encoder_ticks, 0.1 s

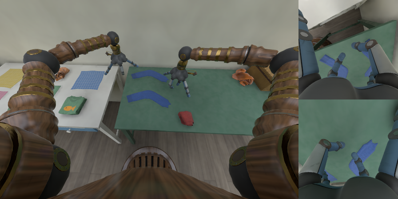R joints 45 95 -106 104 91 -74 -66, 672 -215 912, -1 0 -100, -56 83 1, 36, tips 0 -28 179, 146 0 158, 0 28 179, -146 0 157. L joints 35 89 -98 72 91 -82 -123, 827 251 927, 0 0 -100, 94 35 0, 35, tips 0 28 179, 143 0 160, 0 -27 179, -146 0 158. Torso joints 312. Base. Head 0 56. Camera 109 0 1544, 55 0 -83, 1 -100 0
2561,3125,844,3228,3088,1209,1293,36,0,-28,179,146,0,158,0,28,179,-146,0,157,2444,3058,928,2864,3088,1119,651,35,0,28,179,143,0,160,0,-27,179,-146,0,158,312,0,0,2048,2051,2686

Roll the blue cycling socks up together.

2509,3106,844,3135,3091,1207,1193,36,0,-27,179,146,0,158,0,28,179,-146,0,157,2406,3042,923,2812,3080,1131,641,36,0,28,179,147,0,156,0,-28,179,-146,0,157,316,0,0,2048,2052,2686
